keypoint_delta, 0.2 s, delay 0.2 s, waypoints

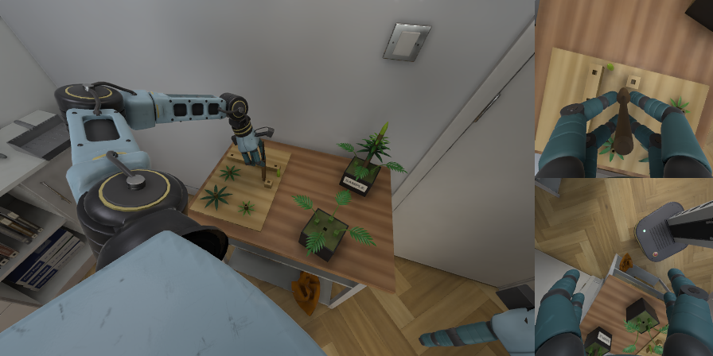R 306 386 8, 0 100 0, -98 0 -20, 112, tips 19 -66 131, 19 66 131, -19 66 131, -19 -66 131. L -33 521 516, 29 96 -3, -10 0 -99, 12, tips 19 13 130, 19 -15 130, -19 -7 131, -19 4 130. Base. Head 49 50. Camera 635, 0 76 65, 100 0 0

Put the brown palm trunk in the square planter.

R501500500499501498499500498m500500500r500500500 L501494501499500510497500486t500477488i500535478m500535473r500465473 B500500500
